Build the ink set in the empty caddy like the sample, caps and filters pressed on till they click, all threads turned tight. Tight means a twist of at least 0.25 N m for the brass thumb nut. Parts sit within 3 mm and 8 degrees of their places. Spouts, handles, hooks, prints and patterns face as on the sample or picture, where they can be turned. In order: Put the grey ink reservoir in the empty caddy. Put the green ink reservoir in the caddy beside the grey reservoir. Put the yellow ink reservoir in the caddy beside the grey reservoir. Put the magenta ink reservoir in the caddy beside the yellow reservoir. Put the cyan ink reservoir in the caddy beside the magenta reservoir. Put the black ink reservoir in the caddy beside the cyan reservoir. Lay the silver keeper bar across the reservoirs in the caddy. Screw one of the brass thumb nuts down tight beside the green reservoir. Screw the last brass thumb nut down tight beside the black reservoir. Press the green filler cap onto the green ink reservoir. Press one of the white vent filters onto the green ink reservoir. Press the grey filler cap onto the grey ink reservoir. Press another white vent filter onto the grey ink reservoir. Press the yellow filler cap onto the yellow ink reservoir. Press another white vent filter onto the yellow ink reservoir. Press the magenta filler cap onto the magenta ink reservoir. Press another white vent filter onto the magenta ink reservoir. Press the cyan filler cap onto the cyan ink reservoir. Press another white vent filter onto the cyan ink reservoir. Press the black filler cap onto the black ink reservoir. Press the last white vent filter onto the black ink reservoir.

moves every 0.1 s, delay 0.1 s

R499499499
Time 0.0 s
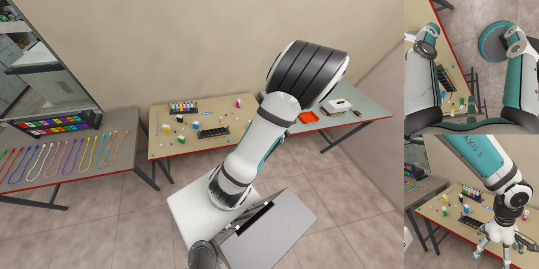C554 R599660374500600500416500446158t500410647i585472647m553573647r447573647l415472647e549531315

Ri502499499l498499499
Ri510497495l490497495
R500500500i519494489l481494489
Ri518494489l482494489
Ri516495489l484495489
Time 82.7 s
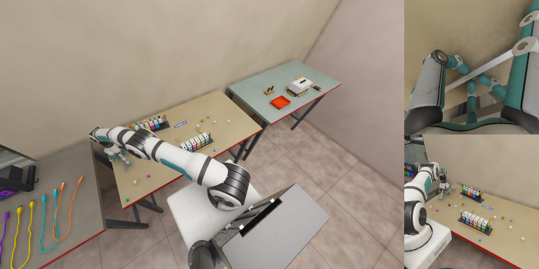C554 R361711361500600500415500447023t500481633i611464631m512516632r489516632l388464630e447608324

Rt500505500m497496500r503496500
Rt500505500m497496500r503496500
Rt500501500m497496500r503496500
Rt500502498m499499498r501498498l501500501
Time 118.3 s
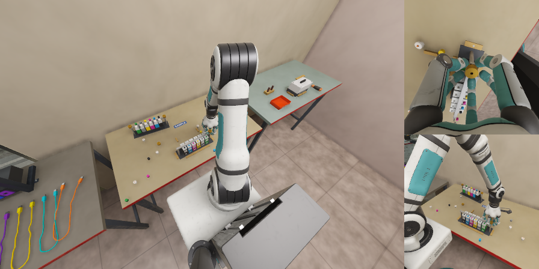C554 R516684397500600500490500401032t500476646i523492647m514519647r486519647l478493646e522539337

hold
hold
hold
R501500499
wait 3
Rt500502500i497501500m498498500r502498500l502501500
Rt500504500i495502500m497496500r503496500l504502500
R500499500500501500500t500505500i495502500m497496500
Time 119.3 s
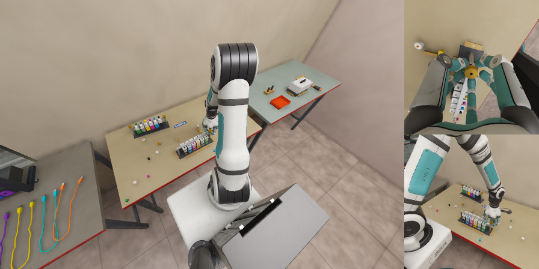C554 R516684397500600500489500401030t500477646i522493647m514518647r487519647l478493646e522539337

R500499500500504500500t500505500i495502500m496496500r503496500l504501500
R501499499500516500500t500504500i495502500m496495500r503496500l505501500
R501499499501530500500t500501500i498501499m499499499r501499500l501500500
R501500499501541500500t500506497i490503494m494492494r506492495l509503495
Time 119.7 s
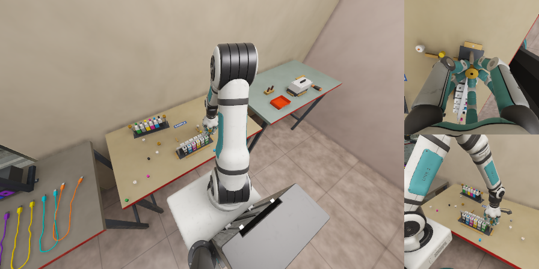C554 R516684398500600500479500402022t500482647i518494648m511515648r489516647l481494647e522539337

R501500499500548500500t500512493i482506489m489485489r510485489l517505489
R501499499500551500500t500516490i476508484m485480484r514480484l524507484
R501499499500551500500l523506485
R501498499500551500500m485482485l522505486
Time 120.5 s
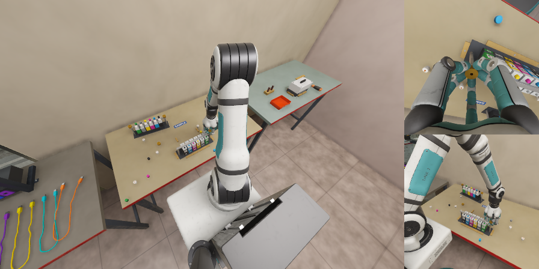C554 R516684397501600500402501518018t500483646i517495646m511513646r490514646l483496646e522539337

R501498500500553500500
R501498500500554500500
R501498499500554500500m484483486r513482486l523504486
R501498499501554500500
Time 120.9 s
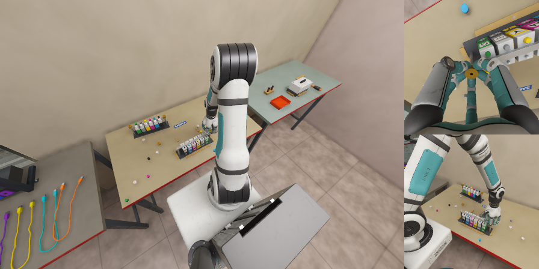C554 R516684397501600500436501577018t500483646i517495646m511513646r490514646l483495646e522539338

R501498499501554500500
R501498499500553500500
R501498499500554500500
R501498499500554500500
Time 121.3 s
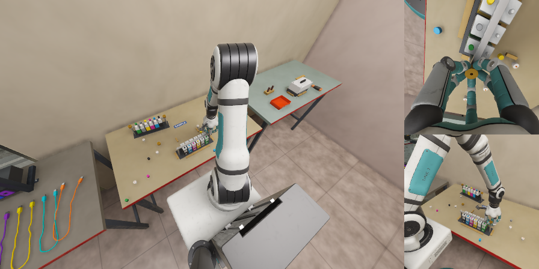C554 R516684397500600499510500599018t500483646i517495646m511513646r490514646l483495646e522539338

R501498499500554500500
R501498499501554500500
R500498499501554500500
R500498499500554500500i477506485m484484486r514482486l523503486
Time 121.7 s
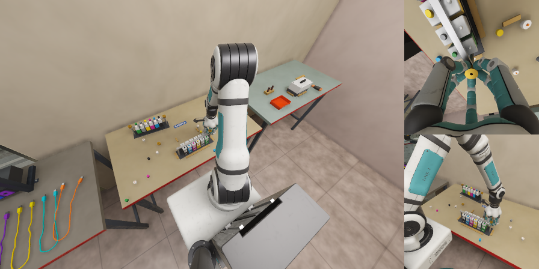C554 R516684397500600500585500553018t500483646i517495646m510513646r489514646l483495646e522539337

R501498500500554500500
R501498499500553500500
R500498499500552500500
R500498499500552500500
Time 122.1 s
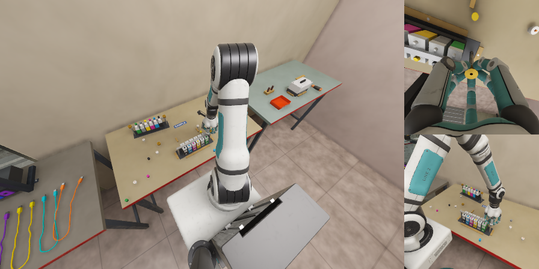C554 R516684397500600500599500486018t500483646i517495646m510514646r489514646l483495646e522539338

R500498499500552500500
R500498499501551500500
R500498499500546500500
R500498499500538500500
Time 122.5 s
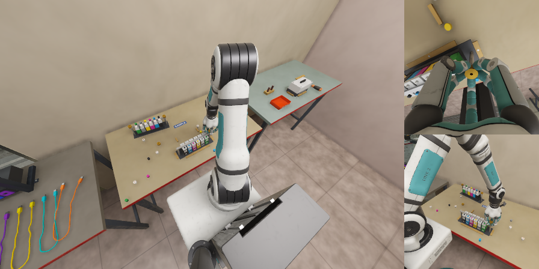C554 R516684397500600500562500421018t500483646i517495646m510514646r489514646l483495646e522539337

R500498500500523500500
Rt500513492i480504488m487486489r513485488l520503488
Rt500511494i484502491m489489492r511488491l517502491
hold
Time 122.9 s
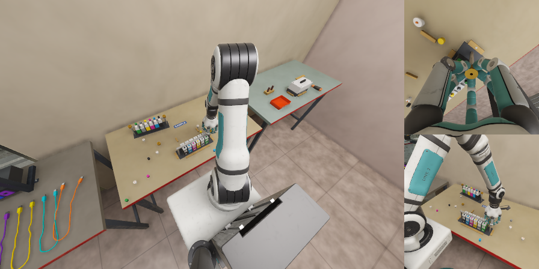C554 R516684398500600500529500404018t500483646i517495646m510514646r489514646l483495646e522539338

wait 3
R500497499
hold
hold
Rt500508495i487503493m491491493r508491493l513502493
R501498499500499500500t500503499i495501498m497497498r503497498l505501498
Rt500499500i501500500m500501500r500501500l499500500
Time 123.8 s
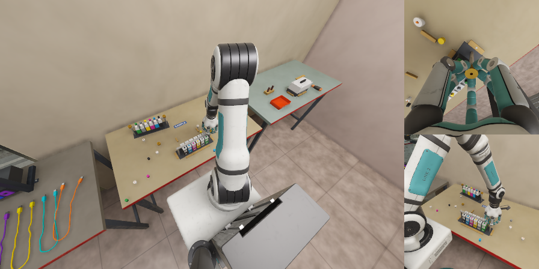C554 R516684398500600500530500405019t500482646i517494646m510514646r489514646l482494646e522539337

R500498499500499500500
R500498499500499500500m500501500r500501500
R501498499500496500500t500499499i500499499m500501499l500499499
R501499499500485500500t500497499i502499499m502502499r498502499l497499499
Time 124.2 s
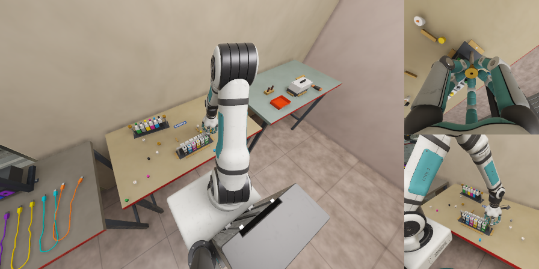C554 R516684398500600500533500406023t500480646i519494647m511516647r488516647l480494647e522539337

R501499499500471500500t500496499i504498499m502503499r498503499l496498499
R500499499500459500500t500498500i503499500m502502500l497499500
R500499499500452500500t500499501m502502501l499500501
R500500499500450500500t500499501r499501501l500500501
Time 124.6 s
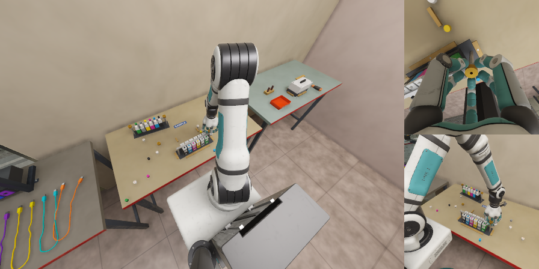C554 R516684398500600500572500430029t500477645i522492646m513518646r486518646l477493646e522539337

R501500499500449500500
R501499499500448501500i501500500
R501499499500447501500
R501499499500447500500
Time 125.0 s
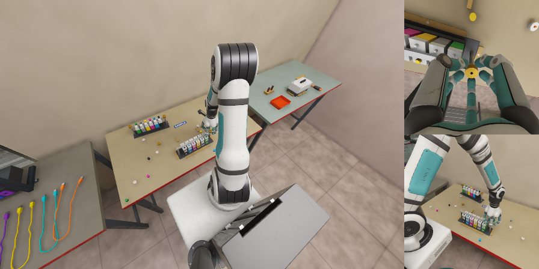C554 R516684398499600500600501500031t500476646i522492646m514519647r486519647l477493647e522539337

R501499499500446500500
R500499499500446500500
R500499499500446500500
R500499499500446500500
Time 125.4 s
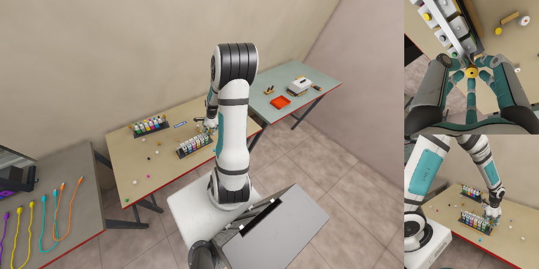C554 R516684398500600500569500572031t500476646i523492646m514519647r486519647l477493647e522539337

R501499499500446500500
R501500499500446501500
R501500499500447501500
R501499500500447500500
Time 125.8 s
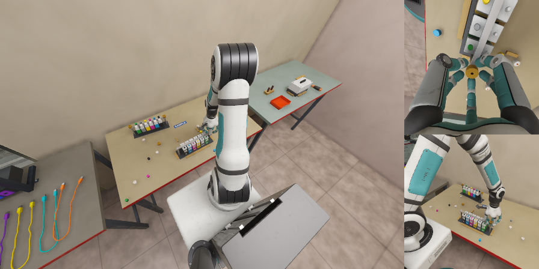C554 R516684397500600499487500599031t500476646i523492646m514519647r486519647l477493647e522539337

R500499499501446500500
R500499499501446500500
R501499499500446500500
R501499499500446500500
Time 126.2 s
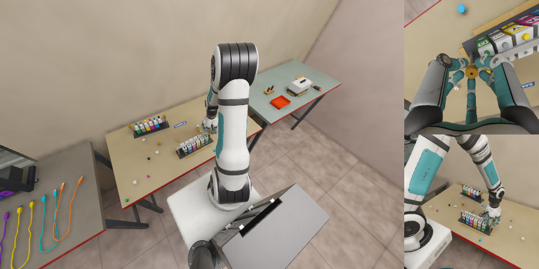C554 R516684398500600500426500567031t500476646i523492646m514519647r486519647l477493647e522539337

R500499499500446500500
R500499499500446500500
R501499499500446500500
R501499499500447500500
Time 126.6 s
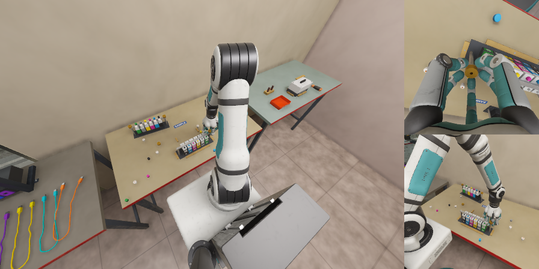C554 R516684398500600500402500482031t500476646i523492646m514519647r486519647l477493647e522539337

R501499499501448500500
R500499499501449500500
R500500499500449500500
R500500499500450500500
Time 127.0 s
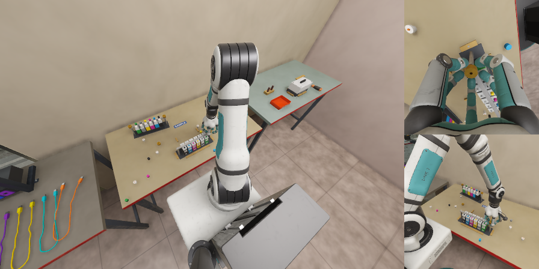C554 R516684397500600500434500425031t500476646i523492646m514519647r486519647l477493647e522539337

R501499499500455500500
R501499499500464500500
R501499499500480500500
hold
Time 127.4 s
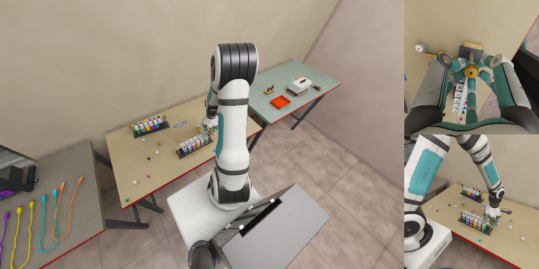C554 R516684397500600500488500401031t500476646i523492646m514519647r486519647l477493647e522539337

hold
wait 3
R501500499
hold
hold
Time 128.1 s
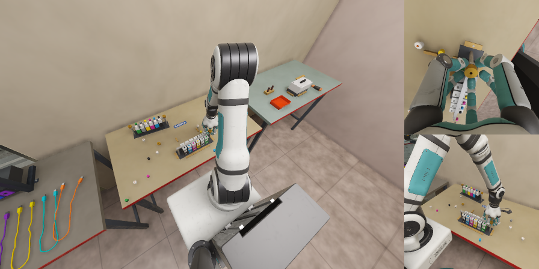C554 R516684397500600500490500401031t500476646i523492646m514519647r486519647l477493647e522539337

Rm499500500r501499500
R500499499500501500500t500504500i497501500m497497500r503497500l504501500
Ri496502500m497496500r503496500l505502500
R500499499501504500500t500504500m497496500r503496500
R501499499501516500500t500499500i496502500m497495500r503495500l505502500
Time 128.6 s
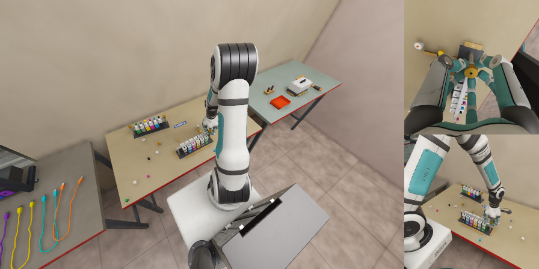C554 R516684397500600500489500401026t500479647i521493646m512517647r487517647l480493647e522539337

R501499499500530500500t500499500i496501500m497495500r503495500l505502500
R501499499500541500500i496501500m496495499r501499499l501500499
R501500500500548500500t500504498i495502497m496495496r504494496l507501496
R501500500500551500500t500511495i487505492m491488491r509486491l516504491
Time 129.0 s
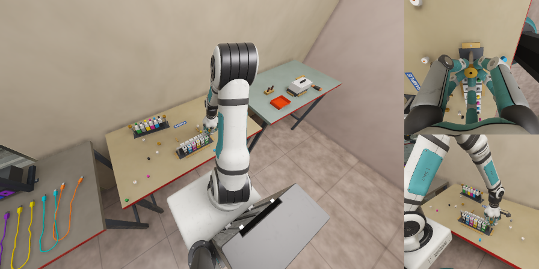C554 R516684397500600500443501418022t500479647i518494647m510513648r489516648l481495648e522539337

R501500500500552500500t500516492i479507486m486482485r514480485l524506485
R501499500500552500500t500516492i478508486m485481484r515478484l526507484
R501499500500551500500l525506484
R502499499500551500500r512478484
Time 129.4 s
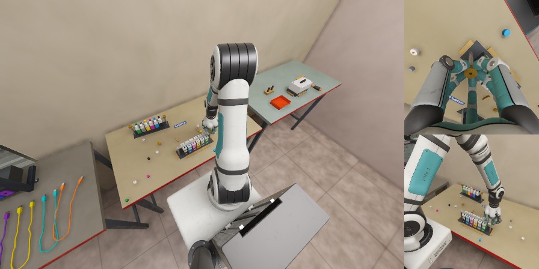C554 R516684397500600500402500481018t500482646i516494646m510512646r492515647l482496647e522539337

R502499499500552500500i479507486
R502499499500552500500
R502499499500552500500
R502499499500553500500
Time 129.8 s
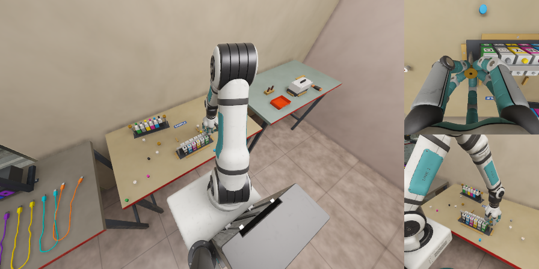C554 R516684397500600500411500546018t500482646i516494646m510512646r492515647l482496647e522539337

R502499499500554500500
R502499499500554500500
R502499498500554500500
R502499498500554500500t500515491i479508486r511477484l525505484
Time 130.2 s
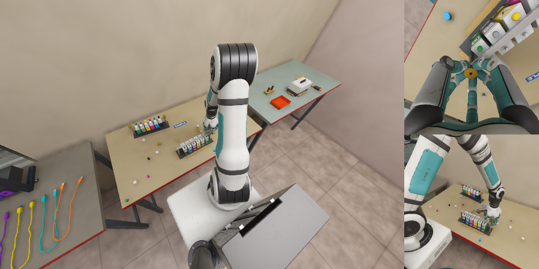C554 R516684398500600500471500596018t500482646i516494646m510512646r492515647l482496647e522539337

R501499498500554500500
R501499498500554500500
R501499498500554500500
R501499498500554500500
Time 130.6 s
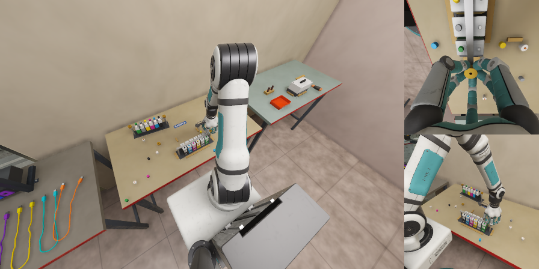C554 R516684398500600500549500587018t500482646i517495646m510512646r492515647l482496647e522539337

R500499498500554500500
R500499498500554500500
R500499498500554500500i480507487m485482485r510476484
R500499498500554500500
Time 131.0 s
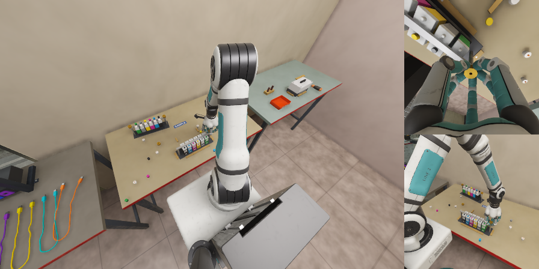C554 R516684398500600500597500526018t500482646i517495646m510512646r492515647l482496647e522539338

R499499498501553500500
R499499498501552500500
R499499499500551500500
R500499499500551500500
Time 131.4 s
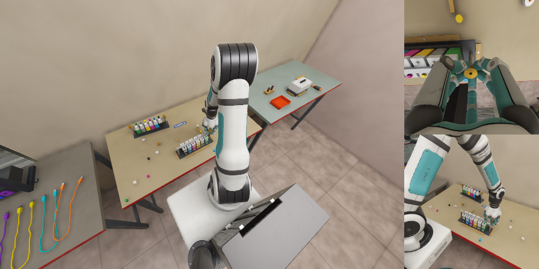C554 R516684397500600500586500449018t500482646i517495646m509512646r491515647l482496647e522539337

R500499499500546500500
R500499499501539500500
R500499500501523500500
R500499500500508500500
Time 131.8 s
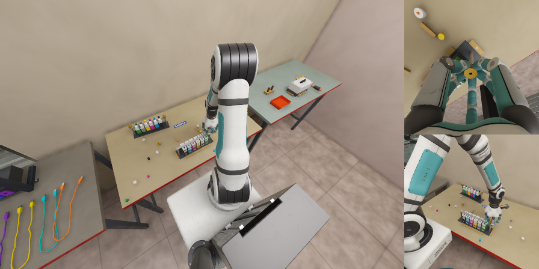C554 R516684397500600500535500406018t500482646i516495646m509512646r491515647l482496647e522539337

Rt500513493i483506490m488485488r508479487l522505487
Rt501514492i481507488m486483486r510477485l524505485
Rt500512494i485505491m489486490r509482489l520504489
Rt500504498i494502497m496495497r503494497l507502497
R500499499500499500500t500499500i501500500m500501500r500501500l499500500
hold
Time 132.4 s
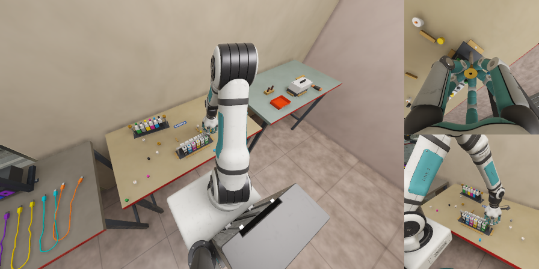C554 R516684397500600500529500404019t500481646i517495646m510512647r491515647l482496647e522539338

R500499499500499500500m500500499r500500499
R500499499500498500500t500499499i500500499m500500499r500500499l500500499
R501499499500496500500t500497499i502499499m501502499r498501499l498499499
R501499499500485500500t500496499i503499499m502502499r498502499l497499499
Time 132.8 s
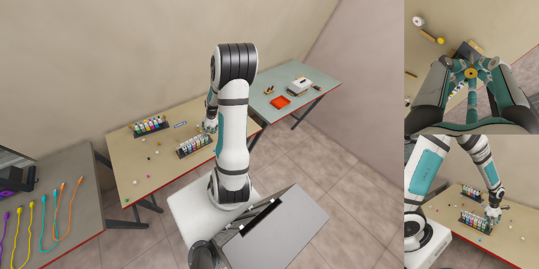C554 R516684397500600500531500405023t500479646i519494646m511514647r490517647l480495647e522539337

R501499499501471500500t500498500r498502500l497499500
R500499499500459500500t500500501i502499501m502503501r498503501l498499501
R500499499500452500500m502503500r498502500l499498500
R501500500500449501500t500500501i501499501m501503501r498501500
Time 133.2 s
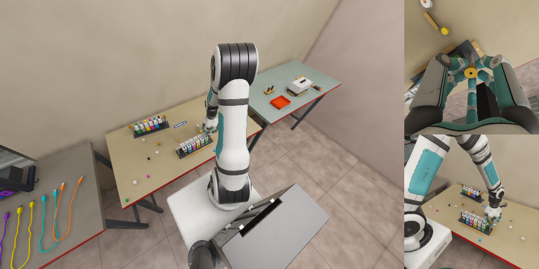C554 R516684397500600500565500424028t500477645i521493645m513516646r488519647l477494646e522539337

R501500499500449501500l500499500
R501499499500448500500
R501499499500447500500t500499500
R500499499500446500500
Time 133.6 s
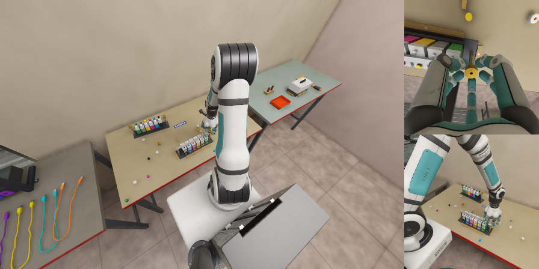C554 R516684397500600500600500500031t500477646i522493646m514519647r486520647l477493647e522539337

R500499499500446500500
R501499499500446500500
R501499499500446500500
R501499499500446500500
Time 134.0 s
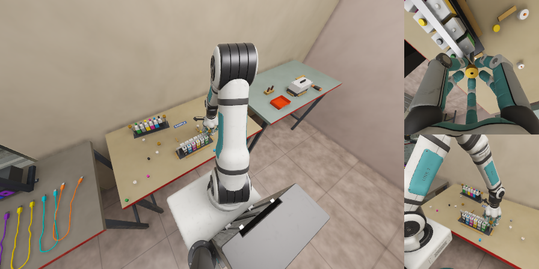C554 R516684397500600500576500565032t500476646i522493646m514519647r486520647l477493647e522539337

R500499499500446500500
R500500499500446500500
R500500499500446500500
R501499499500446500500
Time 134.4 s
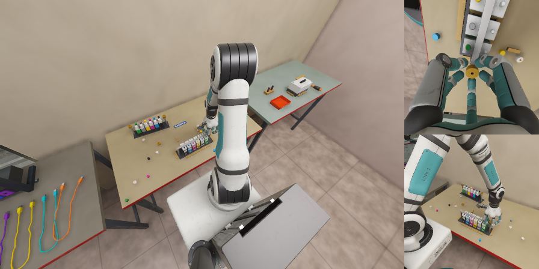C554 R516684397500600500506500600032t500476646i522493646m514519647r486520647l477493647e522539337

R501499499500446500500
R501499499500447500500
R500499500500447500500
R500499500500447500500
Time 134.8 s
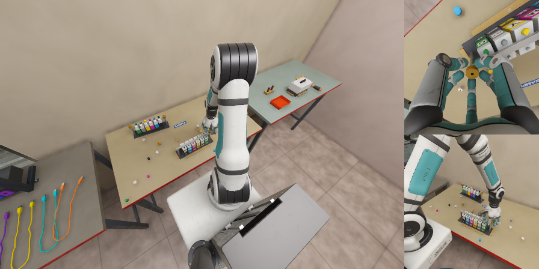C554 R516684397500600500426500567032t500476646i522493646m514519647r486520647l477493647e522539337

R501499499500448500500
R501499498500448500500
R501499499500448500500
R500500499500449500500
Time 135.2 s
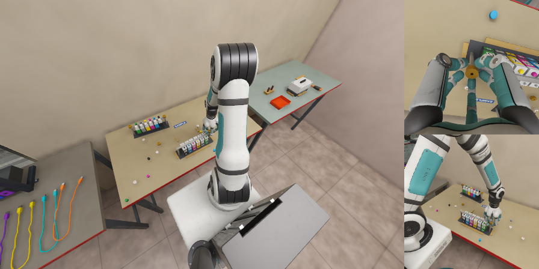C554 R516684397500600500400500505032t500476646i522493646m514519647r486520647l477493647e522539337

R500500499500449500500
R501499499500448500500
R501499499500448500500
R501499499500449500500
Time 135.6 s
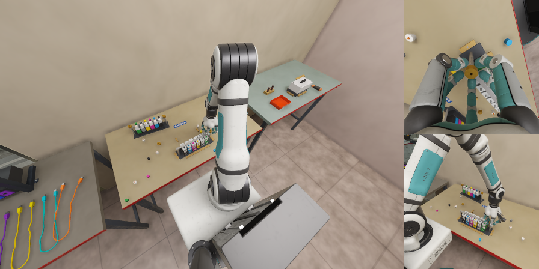C554 R516684397500600500425500434032t500476646i522493646m514519647r486520647l477493647e522539337

R500499499500454500500
R500499499500462500500
R501499499500477500500
hold
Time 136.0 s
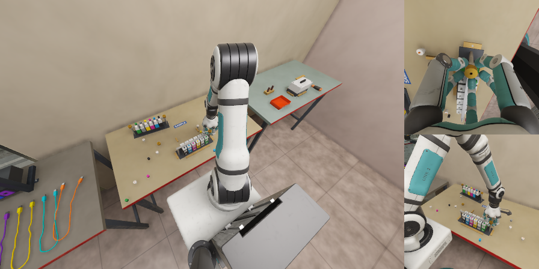C554 R516684397500600500488500401032t500476646i522493646m514519647r486520647l477493647e522539337

hold
hold
Rt500503500i498501500m498497500r502497500l504501500
R500500500501501501500t500504500i496502500m497495500r503496500l505501500
Rt500504500l505501500
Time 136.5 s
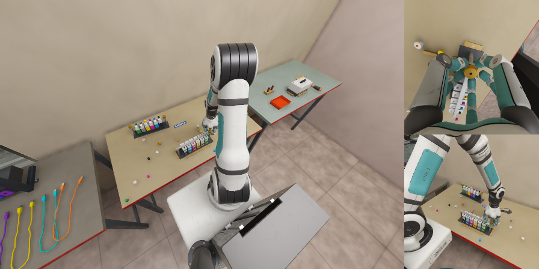C554 R516684397500600500490500400031t500476646i522493646m513519647r486519647l478493647e522539337

R501499499500504500500t500504500i496501500m497495500r503496500l505502500
R501499499500516500500t500504500i496501500m499499499r503496500l501500499
R500499499500530500500t500499500i496501500r500499500l501500499
R501499499500541500500t500501500i499500500m498498499r500498499l503500499
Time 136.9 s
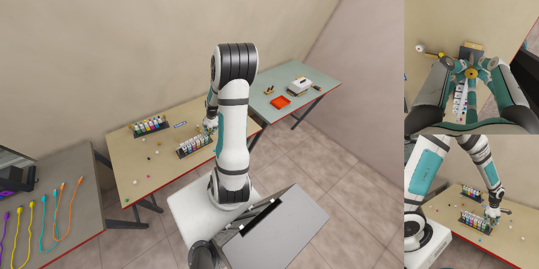C554 R516684398500600501480500402023t500480647i518494647m512515648r489516647l481494647e522539337

R501499499500548500500t500507496i492503495m492490494r506491494l511504495
R501499499500551500500t500514493i483506489m487483489r511483489l520506489
R500499500500552500500t500518490i478508485m484479484r515478484l526508484
R501499500500552500500t500516491r513478484l525507484
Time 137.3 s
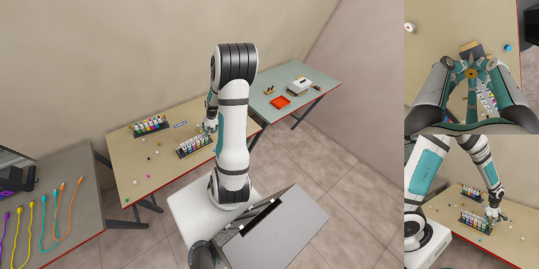C554 R516684397500600500423500436020t500482646i515494646m511514647r491516647l482495647e522539337

R501499500500551500500
R501499500500551500500i480510486r510477485l524505485
R501499499500552500500
R501499499500552500500m483481484
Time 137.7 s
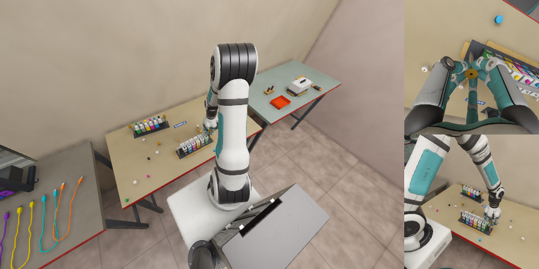C554 R516684397500600500400500508019t500483646i515493646m511513646r493516646l483496646e522539338

R501499500500552500500
R501499500500552500500
R502499499500552500500i480511486r509477485l525504484
R502499499500553500500
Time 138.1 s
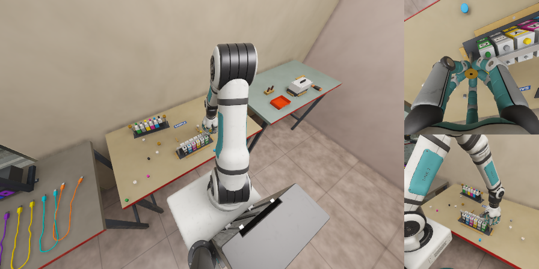C554 R516684398500600500435500576019t500482646i515493646m511513646r492516646l483496646e522539338

R502499499500554500500
R501499499500554500500
R501499499500554500500
R501499499500554500500i481512486r509477485
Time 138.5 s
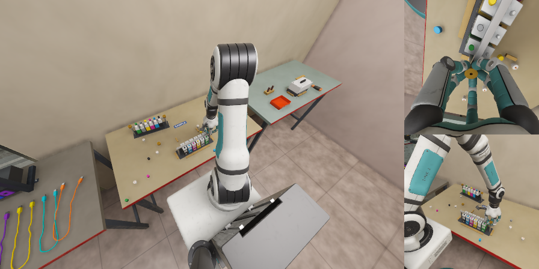C554 R516684397500600499518500598019t500482646i515493646m511513646r492515646l483495646e522539338

R501499499500554500500
R501499499500554500500
R501499499500555500500m482482484r507476485l526503484
R500498499501555500500
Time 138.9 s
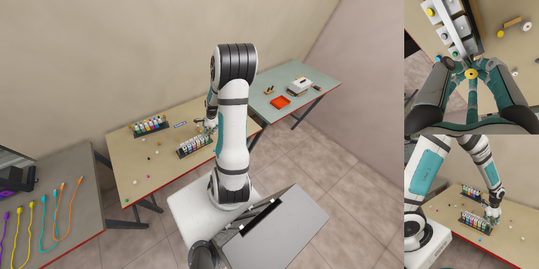C554 R516684397500600499577500564018t500483646i515492646m512512646r493516646l483496646e522540338

R500498499501555500500i482516486m480484484r505474485l526500484
R500499499500546500500i483518486r503474485l527498484
R500498499500532500500i484520486m478486484r501473485l527495484
R500499499500500500500i485521487m477487485r500472485l528494484
